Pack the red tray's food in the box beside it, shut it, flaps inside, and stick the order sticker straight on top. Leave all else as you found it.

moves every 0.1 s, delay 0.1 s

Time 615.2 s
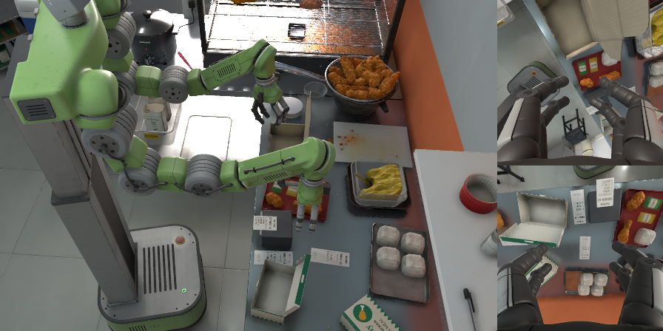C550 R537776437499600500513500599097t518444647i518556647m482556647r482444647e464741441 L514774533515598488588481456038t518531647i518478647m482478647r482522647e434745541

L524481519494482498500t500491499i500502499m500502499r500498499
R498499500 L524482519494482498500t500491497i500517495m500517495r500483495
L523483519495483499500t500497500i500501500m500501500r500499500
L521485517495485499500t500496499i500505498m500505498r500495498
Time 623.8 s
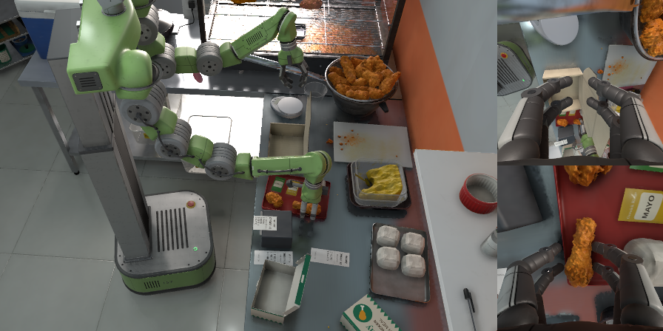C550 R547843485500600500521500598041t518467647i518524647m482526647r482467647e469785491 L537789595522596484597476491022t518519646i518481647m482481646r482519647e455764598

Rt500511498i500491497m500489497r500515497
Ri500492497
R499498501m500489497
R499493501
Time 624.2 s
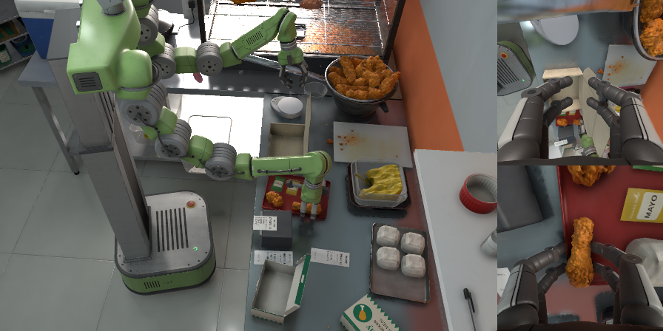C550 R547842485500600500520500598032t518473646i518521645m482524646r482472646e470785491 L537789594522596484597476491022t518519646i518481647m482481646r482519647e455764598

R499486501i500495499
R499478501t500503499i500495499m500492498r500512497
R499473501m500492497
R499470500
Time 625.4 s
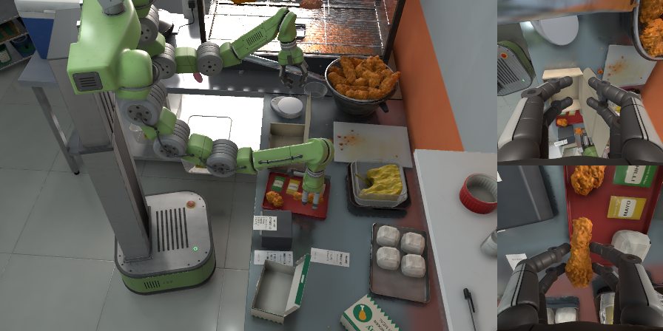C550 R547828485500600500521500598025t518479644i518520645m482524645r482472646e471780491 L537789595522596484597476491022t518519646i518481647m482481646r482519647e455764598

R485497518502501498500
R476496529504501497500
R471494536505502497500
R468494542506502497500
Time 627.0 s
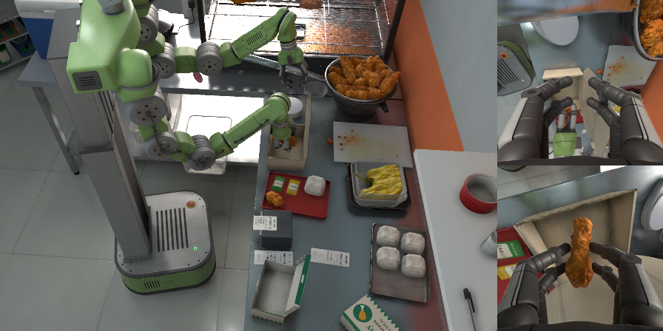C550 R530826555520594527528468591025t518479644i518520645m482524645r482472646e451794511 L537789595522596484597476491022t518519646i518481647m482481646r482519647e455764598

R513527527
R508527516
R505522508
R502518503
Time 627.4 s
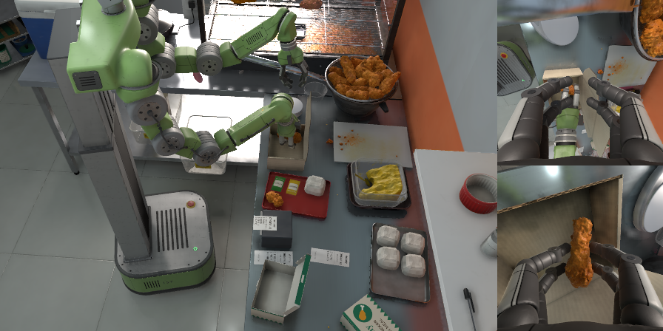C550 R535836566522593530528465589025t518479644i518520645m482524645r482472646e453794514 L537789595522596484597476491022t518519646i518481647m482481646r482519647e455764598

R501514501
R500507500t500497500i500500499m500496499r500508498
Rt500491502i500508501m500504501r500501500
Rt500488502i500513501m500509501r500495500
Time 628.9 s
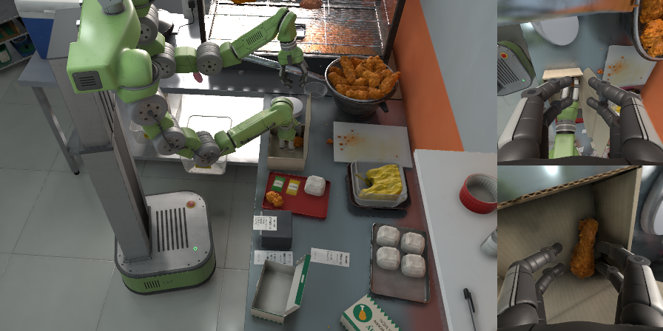C550 R535836565523593530528464589053t518465646i518534647m482534647r482466646e453794513 L537789595522596484597476491022t518519646i518481647m482481646r482519647e455764598

R490466472498499501500t500487500i500514500m500513500r500487500
R488468462497499502500t500485500i500517500m500516500r500483500
R487474455496499503500t500485500i500516500m500516500r500483500
R488480451495499504500
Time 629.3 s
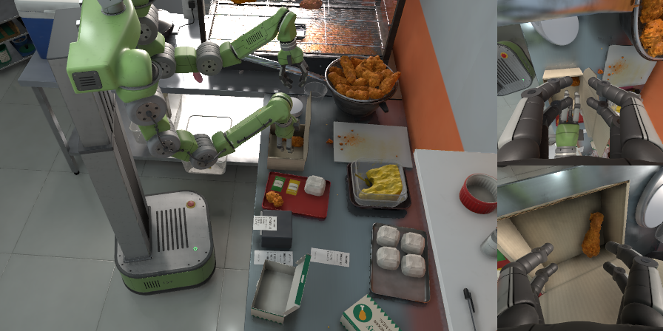C550 R531824551521594527528468591089t518447647i518552647m482551647r482448647e451794508 L537789595522596484597476491022t518519646i518481647m482481646r482519647e455764598

R489484449494499505500
R491488448494499505500
R492490446494499504500
R495494446493499504500
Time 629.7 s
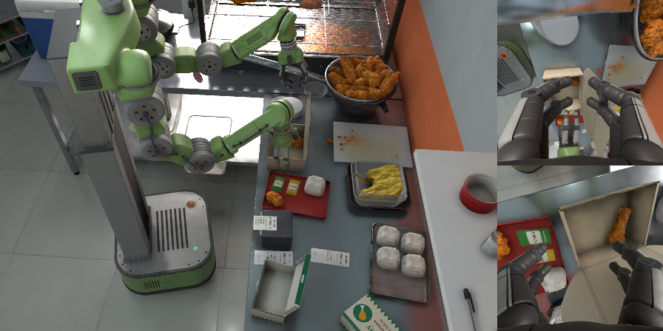C550 R527819530515597521528476593098t518443646i518557647m482557647r482443646e450792502 L537789595522596484597476491022t518519646i518481647m482481646r482519647e455764598

R499496445493499504500
R506499446494499504500
R514501448494499504500
R525505454494499504500
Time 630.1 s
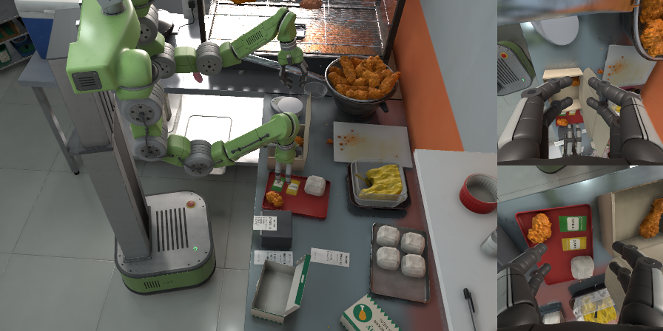C550 R529818508510599513527485595098t518443646i518557647m482557647r482443646e453788497 L537789595522596484597476491022t518519646i518481647m482481646r482519647e455764598

R534507462494498504500
R542509479494498504500
R547508496494499503500
R541505518494499503500
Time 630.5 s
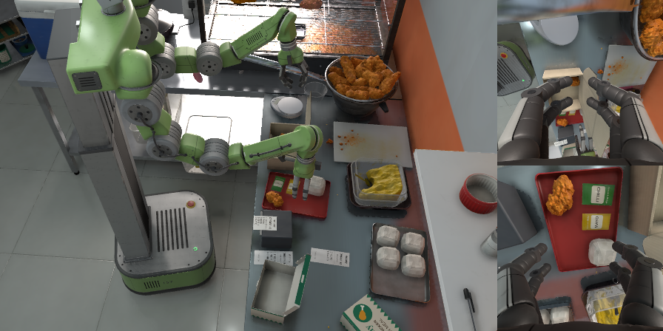C550 R546822497503600506526494596098t518443646i518557647m482557647r482443646e469780495 L537789595522596484597476491022t518519646i518481647m482481646r482519647e455764598

R530502534494499502500
R516505534
R506509525498500500500
R500508513m500501500
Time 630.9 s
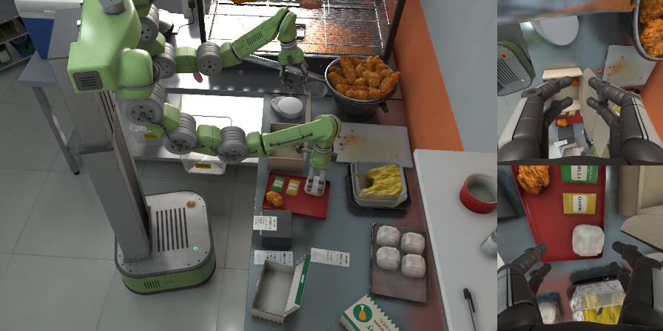C550 R554825508499600500525500597098t518443646i518557647m482557647r482443646e478775501 L537789595522596484597476491022t518519646i518481647m482481646r482519647e455764598

R500502505500500499500
R499500501
hold
R499501501
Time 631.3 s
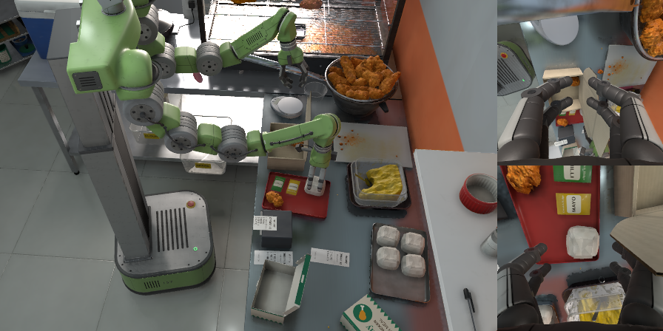C550 R555826510500600500525500597098t518443646i518557647m482557647r482443646e478775502 L537789595522596484597476491022t518519646i518481647m482481646r482519647e455764598

R499509501
R499519500
R498525499
R499525500
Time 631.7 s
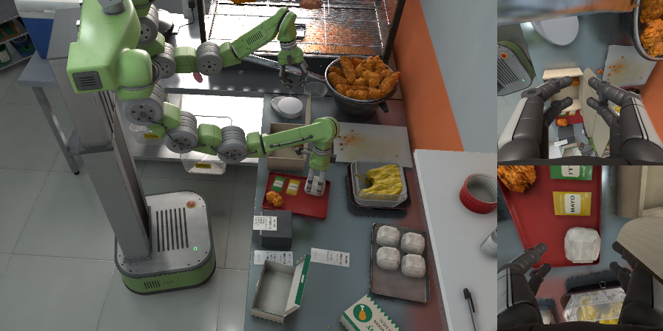C550 R555832510500600500525500597098t518443646i518557647m482557647r482443646e478777502 L537789595522596484597476491022t518519646i518481647m482481646r482519647e455764598

R499523500
R499519500
R498511500
hold
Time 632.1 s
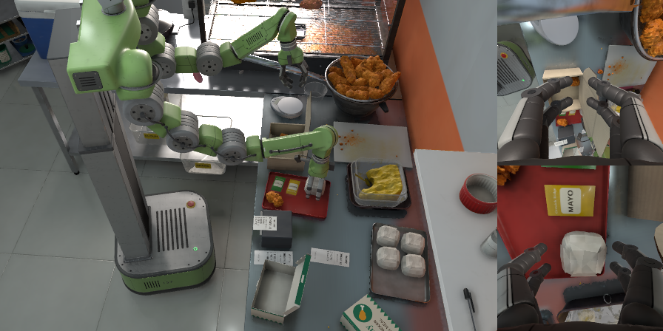C550 R555841510500600500525500597098t518443646i518557647m482557647r482443646e477779502 L537789595522596484597476491022t518519646i518481647m482481646r482519647e455764598

R499499500
Rt500503500i500498500m500498500r500503500
Rt500509500i500492500m500493500r500509500
Rt500512500i500489500m500489500r500513500
Rt500509500i500489500m500489500r500513500
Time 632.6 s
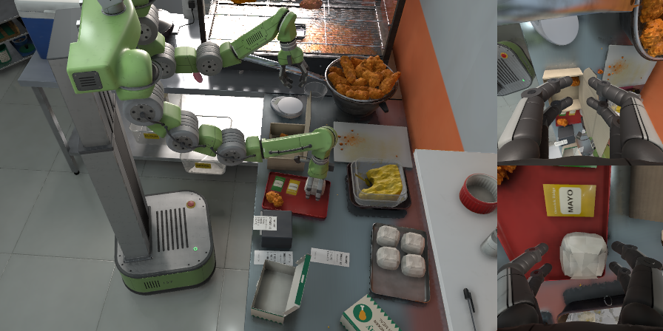C550 R555841510500600500525500597088t518449646i518552647m482553647r482448646e477779502 L537789595522596484597476491022t518519646i518481647m482481646r482519647e455764598

Rt500505500i500496500m500490500r500505500
Rt500504500i500495500m500496500r500504500
Rt500504500i500495500m500496500
Rt500497500i500494500m500495500r500507500
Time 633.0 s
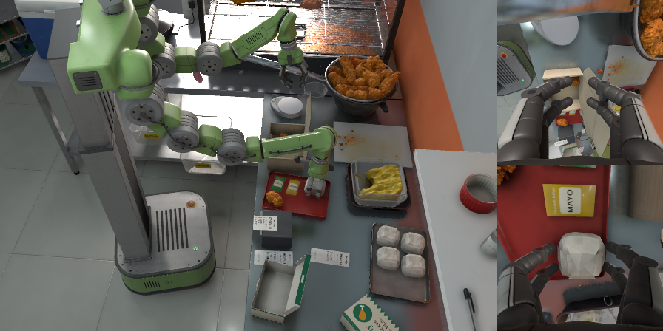C550 R555841510500600500525500597072t518457646i518545647m482544647r482457646e477779502 L537789595522596484597476491022t518519646i518481647m482481646r482519647e455764598

Rt500501500i500498500m500498500r500501500
Rt500503500i500497500m500497500r500504500
R499498500t500505500i500496500m500496500r500504500
R499493500t500501500i500498500m500498500r500502500
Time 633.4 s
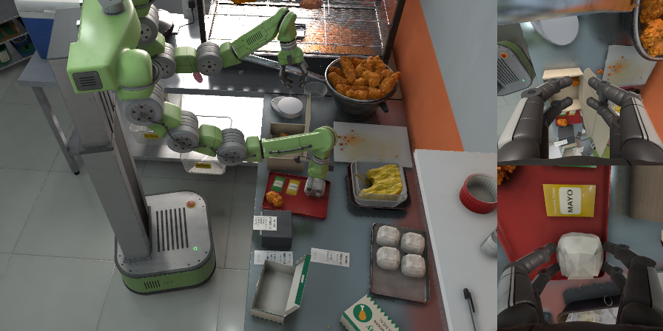C550 R555841510500600500525500597068t518458647i518543647m482542647r482459647e477779502 L537789595522596484597476491022t518519646i518481647m482481646r482519647e455764598

R499486500m500500499r500499500
R499478500
R498472500
R499469500m500499500
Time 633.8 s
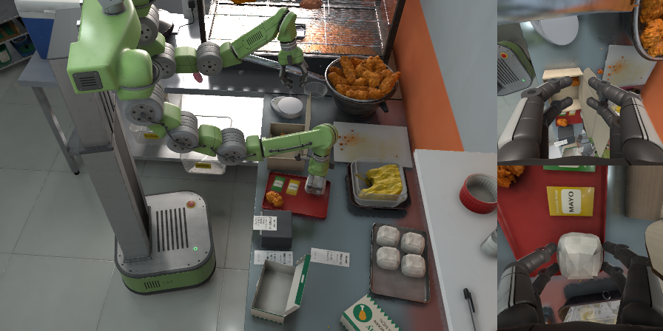C550 R555835510500600500525500597068t518458647i518542647m482542646r482458647e477778502 L537789595522596484597476491022t518519646i518481647m482481646r482519647e455764598

R499472500
R499483500
hold
hold
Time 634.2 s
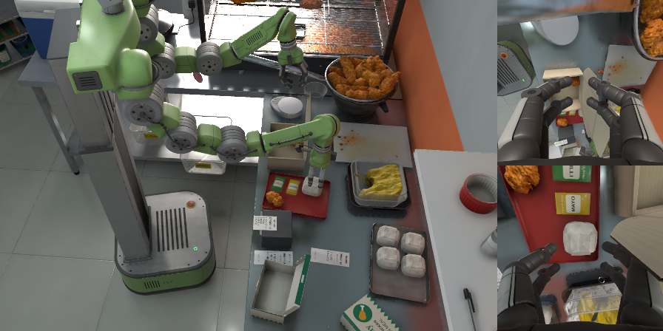C550 R555826510500600500525500597067t518459647i518541647m482541646r482458647e478775502 L537789595522596484597476491022t518519646i518481647m482481646r482519647e455764598

hold
R497501501500501500500t500497500i500503500m500503500r500498500
R496503501t500492500i500509500m500509500r500492500
R496505501500502500500t500489500i500512500m500512500r500489500
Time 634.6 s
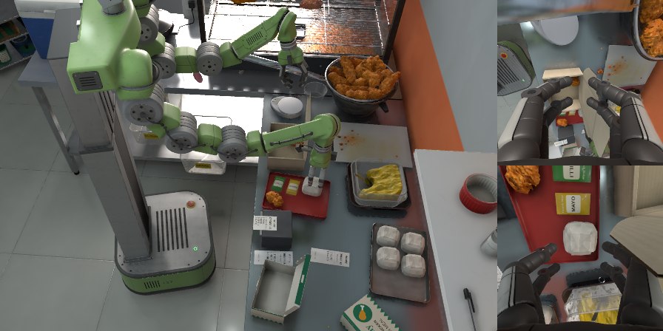C550 R554826510500600500526500597070t518457647i518543647m482543646r482457647e478776502 L537789595522596484597476491022t518519646i518481647m482481646r482519647e455764598

R497506501500503500500m500509500
R497507501500503500500
R496507501500502500500
R496507501500502500500
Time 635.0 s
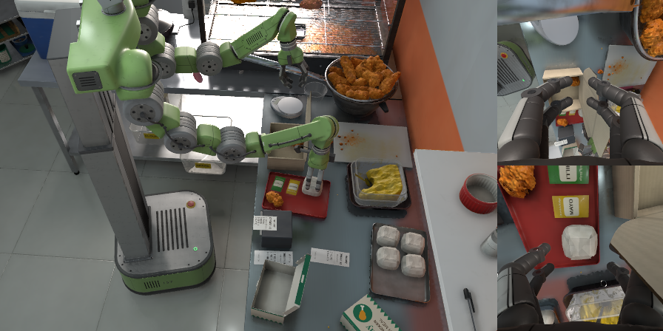C550 R553829510500600500529500596090t518447647i518553647m482553647r482447647e477778502 L537789595522596484597476491022t518519646i518481647m482481646r482519647e455764598

R496508501500503500500
R497513500
R498518500
R499520500
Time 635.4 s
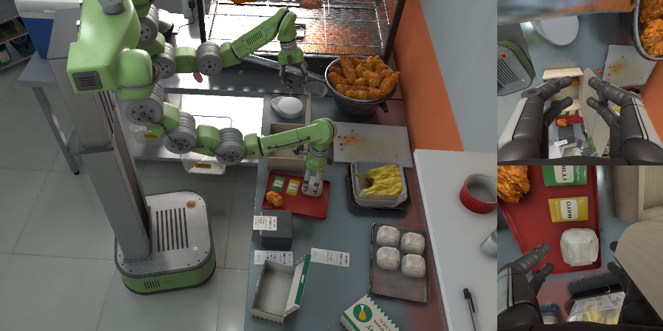C550 R552834511500600500532500595090t518447647i518553647m482553646r482447647e476779502 L537789595522596484597476491022t518519646i518481647m482481646r482519647e455764598

R499519500
R499512500
R499504500500500499500
hold
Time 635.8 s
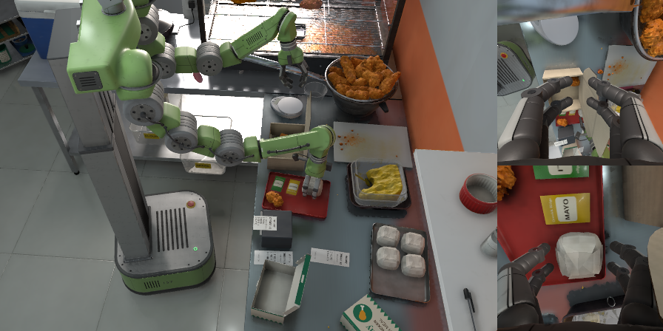C550 R553841511499600500532500595090t518447647i518553647m482553646r482447647e476781502 L537789595522596484597476491022t518519646i518481647m482481646r482519647e455764598

Rt500506500i500498500m500497500r500503500
Rt500512500i500493500m500491500r500508500
Rt500513500i500489500m500488500r500512500
Rt500507500i500489500m500488500r500512500
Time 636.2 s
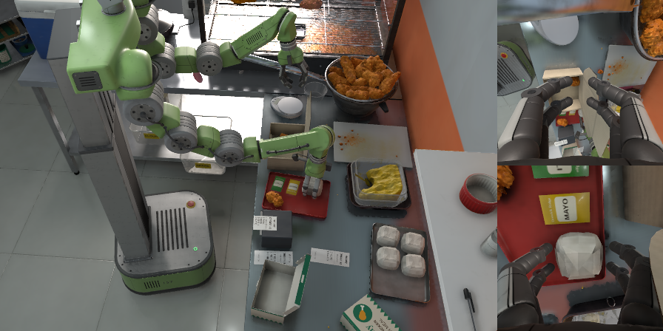C550 R553841511500600500532500595077t518456647i518549647m482548646r482452647e475781502 L537789595522596484597476491022t518519646i518481647m482481646r482519647e455764598

Rt500503500i500489500m500495500r500505500
Rt500503500i500495500m500495500r500505500
Ri500495500m500495500r500505500
Rt500505500
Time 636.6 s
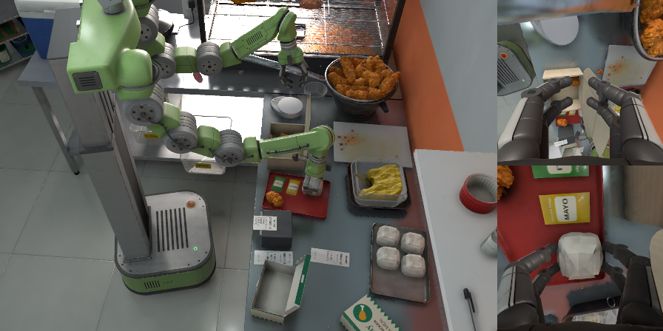C550 R553841511500600500532500595065t518460647i518540647m482540647r482460647e475781502 L537789595522596484597476491022t518519646i518481647m482481646r482519647e455764598

Rt500503499i500494499m500495499r500505499
Rt500503499
R498498500t500503499i500494499m500495499r500505499
R498493500m500495500
R499486500t500504500
R500477500r500505500
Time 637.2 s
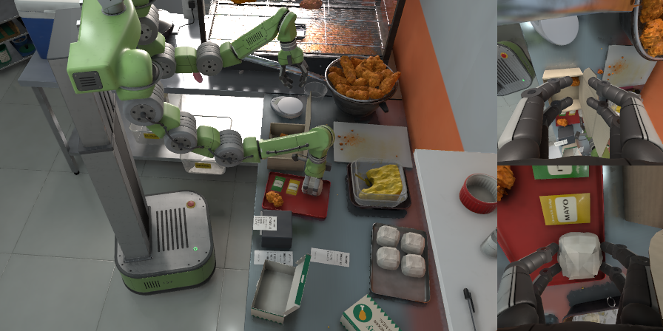C550 R552840511500600500532500595061t518461646i518538646m482538646r482462646e475781502 L537789595522596484597476491022t518519646i518481647m482481646r482519647e455764598

R499471500i500495500
R499469500m500495500
R499472500
R499482500
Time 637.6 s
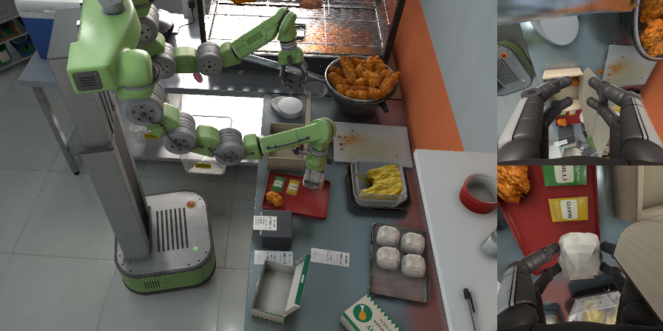C550 R552829511501600500532500595060t518462646i518538647m482538647r482463646e476778502 L537789595522596484597476491022t518519646i518481647m482481646r482519647e455764598

R498492500t500504500i500495500
Rr500505500
Ri500495499
R499498499i500494499m500495499
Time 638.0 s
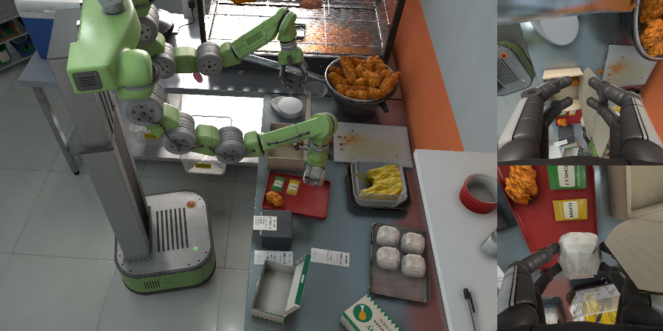C550 R552826510500600500532500595059t518463647i518537647m482538647r482463647e476777502 L537789595522596484597476491022t518519646i518481647m482481646r482519647e455764598

R499494490501499500500r500505499
R497488479502498499500
R489478469503498498500
R479470466504497498500m500495500
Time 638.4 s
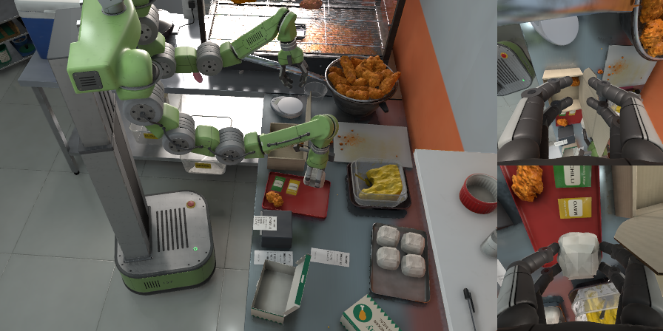C550 R552823505501600502530498595058t518463647i518537647m482537646r482464647e475777498 L537789595522596484597476491022t518519646i518481647m482481646r482519647e455764598

R468465475504497498500
R461466491504496498500
R461475515504496498500
R466487537504496498500t500504499
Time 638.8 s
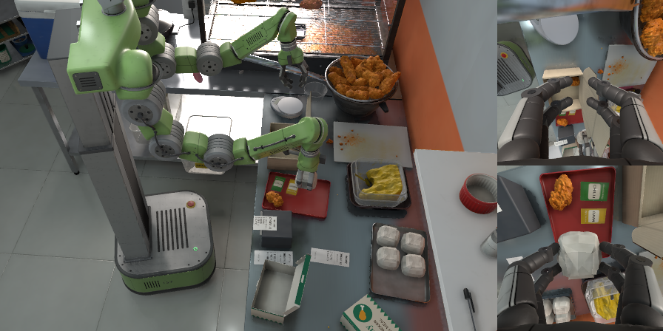C550 R539810497505600508525491596058t518463647i518536647m482537647r482464646e463777495 L537789594522596484597476491022t518519646i518481647m482481646r482519647e455764598

R473499551504496499500
R480506555505496499500
R484512556505496499500
R486515555505497498500t500503500
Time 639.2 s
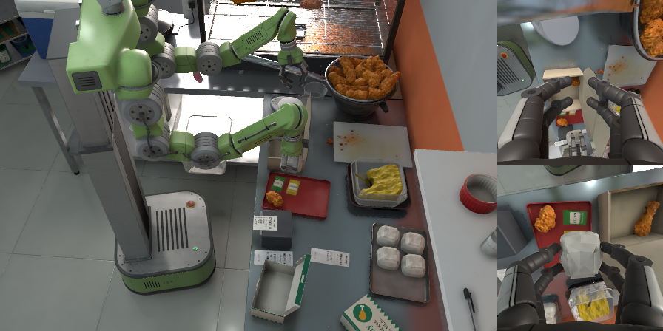C550 R529810517507599514520485597057t518464646i518536647m482536647r482464646e456784501 L537789595522596484597476491022t518519646i518481647m482481646r482519647e455764598

R487518554505497497500
R489521552505496497500
R490526550505496497500
R492529547505497497500
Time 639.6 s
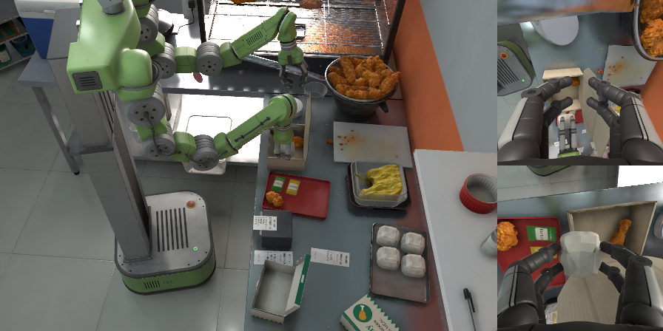C550 R525818539510597520514478597057t518463647i518536647m482536647r482464646e452793507 L537789595522596484597476491022t518519646i518481647m482481646r482519647e455764598

R494532541504498498500
R496532532
R497529521
R498525512
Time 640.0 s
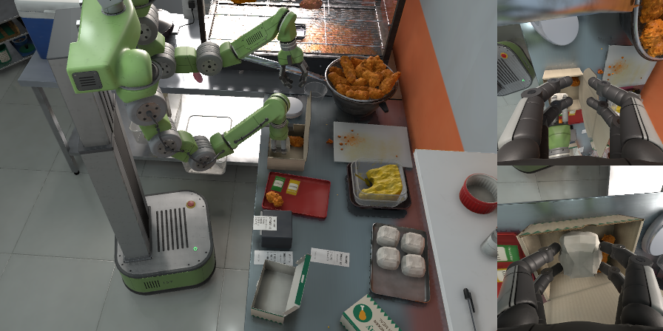C550 R523832555511596524512475596057t518463647i518536647m482536647r482464646e449797510 L537789595522596484597476491022t518519646i518481647m482481646r482519647e455764598

R499519506
R499514503i500496500m500496500
R499508501t500501500i500499500m500499500r500501500
Rt500495500i500505500m500505500r500495500
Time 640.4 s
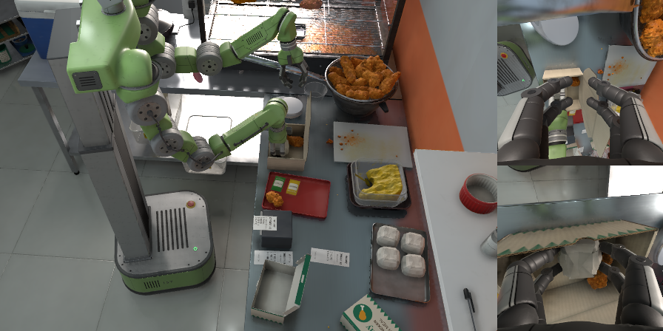C550 R523839558511596524512474596058t518463647i518537647m482537647r482464646e448798510 L537789595522596484597476491022t518519646i518481647m482481646r482519647e455764598

Rt500492500i500508500m500508500r500492500
Rt500492500i500507500m500507500r500492500
Rt500496500m500505500r500495500
Rm500502500
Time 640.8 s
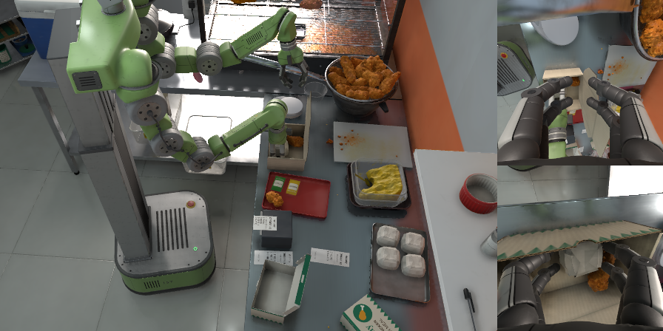C550 R523840558512596525512474596073t518455647i518544647m482544647r482456647e448798510 L537789595522596484597476491022t518519646i518481647m482481646r482519647e455764598

hold
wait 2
R499486499
R498473496499500500500t500503500i500498500m500498500r500503500
R497463488497505501500t500505500i500495500m500492500r500505500
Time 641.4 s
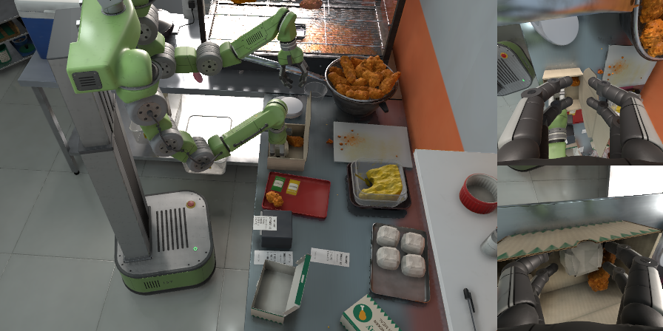C550 R523836558512596525511474596075t518455647i518545647m482545647r482455647e449797511 L537789595522596484597476491022t518519646i518481647m482481646r482519647e455764598

R495463479494510504500t500505500m500496500r500505500
R494470468491514506500t500505500i500495500m500495500r500505500
R495481460489516506500t500505500i500495500m500495500r500505500
R495492455489517505500t500501500i500498500m500498500r500502500
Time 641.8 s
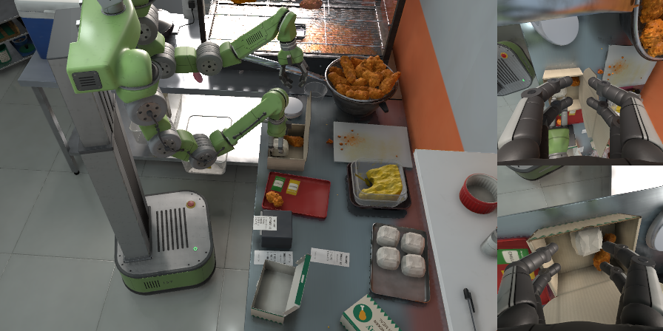C550 R521823548510599514526484595063t518461647i518540647m482540647r482460647e451794510 L537789595522596484597476491022t518519646i518481647m482481646r482519647e455764598

R495499453489517505500t500503499i500495499m500495499r500505499
R495503452488517504500t500501500i500498500m500498500r500502500
R495504452488517503500t500504500i500495500m500495500r500505500
R495504452488518503500t500500501i500500501m500501500r500500501
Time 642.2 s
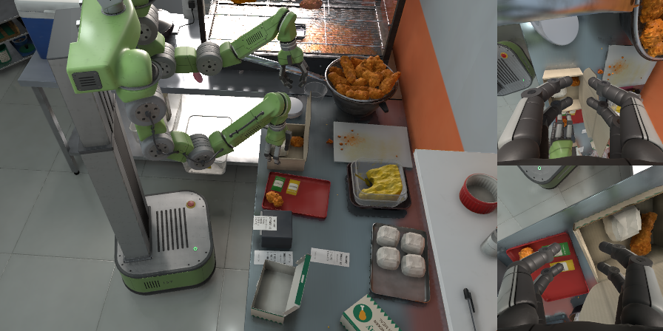C550 R519823528505600497549500587056t518464646i518536647m482535647r482464646e448791506 L537789595522596484597476491022t518519646i518481647m482481646r482519647e455764598

R495503452488518502500t500499500i500501500m500501500r500499500
R494500453487517501500
R494499455487516500500
R495504464490512500500
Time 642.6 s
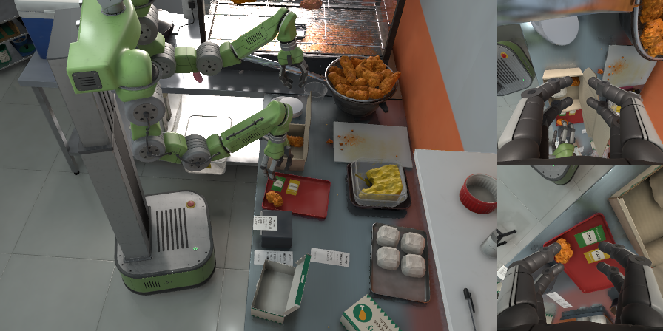C550 R517824508500598480568514572056t518464647i518536647m482535647r482464646e446788503 L537789595522596484597476491022t518519646i518481647m482481646r482519647e455764598

R496510474493508500500
R497509486
hold
hold
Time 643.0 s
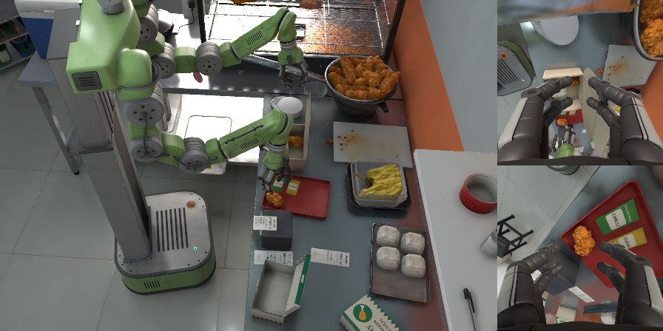C550 R516827499498596473575520563057t518464647i518536647m482535647r482464646e445790501 L537789595522596484597476491022t518519646i518481647m482481646r482519647e455764598

hold
R499499500
R499501500500501500500t500499500i500501500m500502500r500499500
R500508499500502499500
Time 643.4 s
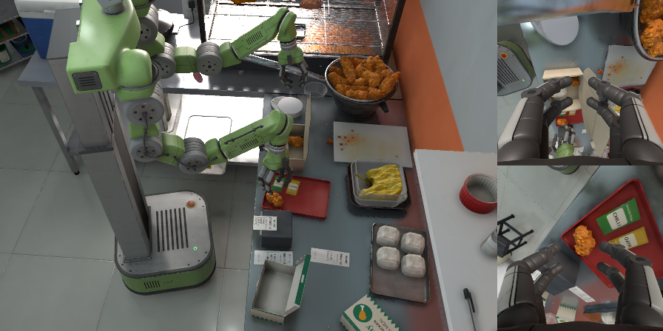C550 R516827499498596472575520563057t518464647i518536647m482535647r482464646e445790501 L537789595522596484597476491022t518519646i518481647m482481646r482519647e455764598

R501517499500503499500e500508500
R500525497
R500527494500502499500
R499524493
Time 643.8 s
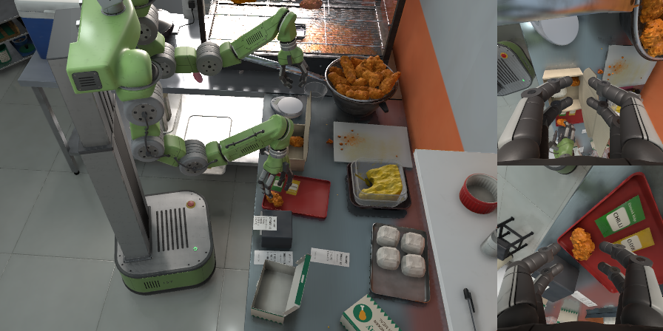C550 R516835498497596472577520561058t518463646i518537647m482537647r482463646e444794501 L537789595522596484597476491022t518519646i518481647m482481646r482519647e455764598

R499517495
R498509497
hold
R499500500
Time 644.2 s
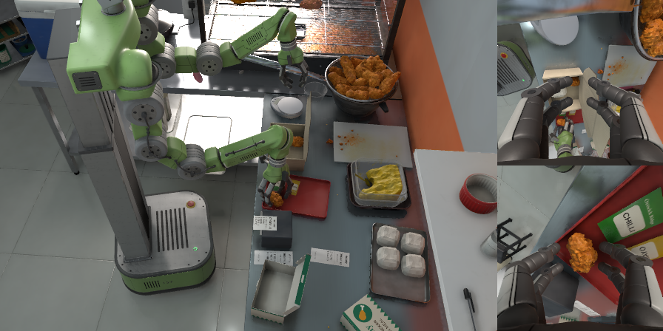C550 R517841496498596473578519560058t518463646i518537647m482537647r482463646e443797500 L537789595522596484597476491022t518519646i518481647m482481646r482519647e455764598

Rt500503500i500497500m500497500r500503500
Rt500508500i500492500m500491500r500508500
Rt500512500i500488500m500488500r500512500
Rt500512500i500488500m500488500r500512500
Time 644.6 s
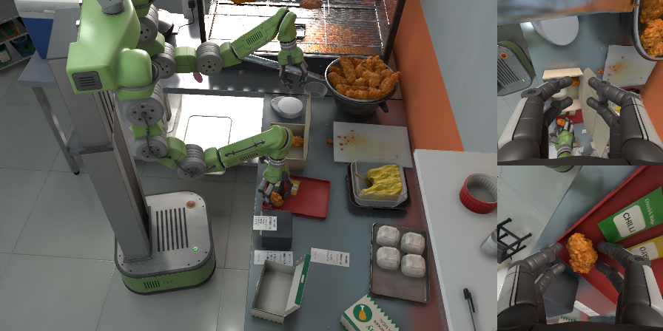C550 R517841496498596473578519560044t518471647i518530647m482530647r482470646e443797500 L537789595522596484597476491022t518519646i518481647m482481646r482519647e455764598

Rt500512500i500488500m500487500r500512500
Rt500503500i500498500m500498500r500502500
Rt500503498i500494498m500496498r500503499
Rt500507497i500489496m500491496r500507497
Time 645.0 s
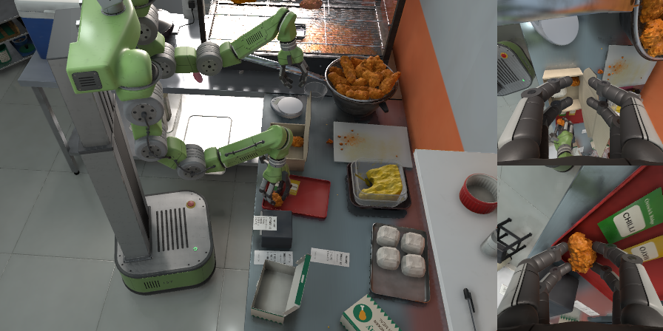C550 R516841496498596472578519560034t518475647i518525647m482524647r482478646e443797500 L537789595522596484597476491022t518519646i518481647m482481646r482519647e455764598

R499499500t500506498i500491497m500493498r500506498
R499493502
R499486504i500493498
R500479506m500497499r500503499
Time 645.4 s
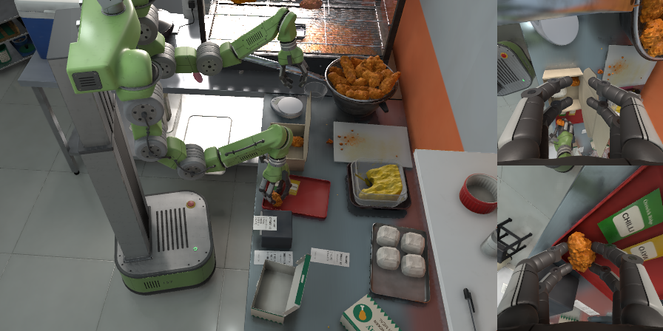C550 R516839497498596472578519560029t518477646i518522646m482518645r482482645e443796501 L537789595522596484597476491022t518519646i518481647m482481646r482519647e455764598

R500475507t500508498i500491498m500494498r500505499
R500473508t500506499i500493499m500493499r500506499
R500474507t500505499i500493498m500492498r500507498
R499483505t500499502i500502502m500502502r500499502
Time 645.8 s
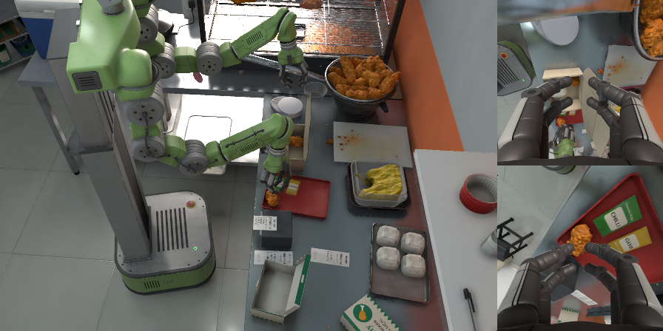C550 R517828500498596472578519560011t518486644i518513644m482512644r482488644e445791502 L537789595522596484597476491022t518519646i518481647m482481646r482519647e455764598

Rt500498502i500502502m500502502r500498502
R499499500t500497502i500505503m500505503r500495503
Rt500501500i500500501m500500501r500500501
Rt500498501i500503501m500504501r500496501
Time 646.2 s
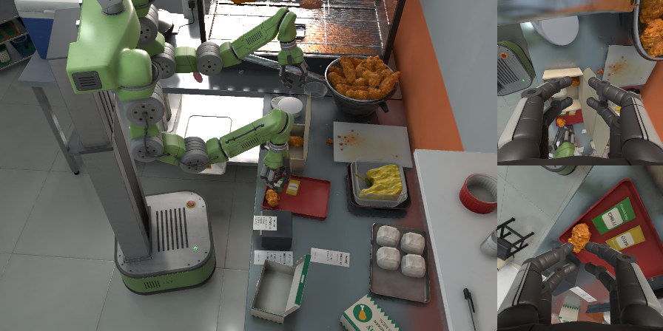C550 R517827500498596472578519560017t518483646i518516646m482515646r482484646e446789502 L537789595522596484597476491022t518519646i518481647m482481646r482519647e455764598

R498500499501503500500t500492500i500508500m500509500r500491500
R498501498502506500500t500487500i500514500m500514500r500486500
R498503497503509501500t500484500i500517500m500517500r500483500
R498503497504511501500t500485500i500516500m500516500r500484500e504494497 Le501501500
